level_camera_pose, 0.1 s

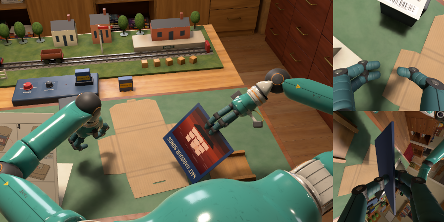R 135 728 775, -78 58 -24, -35 -73 -59, 0, tips 0 -5 143, 12 10 146, -12 10 146. L -260 849 845, -16 94 31, 80 -6 60, 31, tips 0 25 129, 12 -24 130, -12 -23 131. Base. Camera 920, 0 65 76, 100 0 0
R534682444422558476465427441000t500500500i500500500m500500500 L435712461484594531580494560031t500500500i500500500m500500500 B500500500

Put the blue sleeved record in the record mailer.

R529682444425561474472435430000t500514492i500485493m500485493 L435712461484594531580494560032
